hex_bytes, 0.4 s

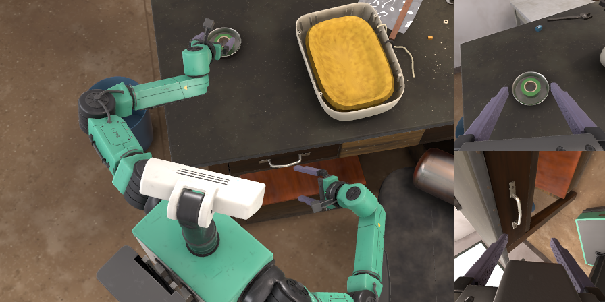R 105 1613 647, -60 65 47, 12 65 -75, 80. L -124 1479 1056, 18 64 75, 97 0 -24, 80. Camera 2354, -6 90 42, 100 6 0

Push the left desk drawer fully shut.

done
